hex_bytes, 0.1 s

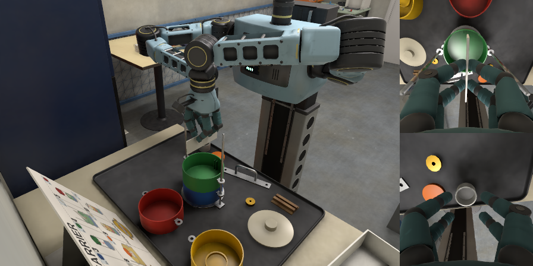R 14 551 851, 0 100 1, -60 0 80, 40, tips 19 -28 131, 19 28 131, -19 29 131, -19 -28 131. L 7 409 623, 0 100 2, -69 -1 72, 0, tips 19 8 129, 19 -6 129, -19 -7 130, -19 7 130. Base. Camera 629, 0 55 84, 100 0 0

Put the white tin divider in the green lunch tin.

7FD8038177FF7FF7F5A1A8008008008008008008008008008008008008007FD88F8087F87F2FFF800800800800800800800800800800800800800800800
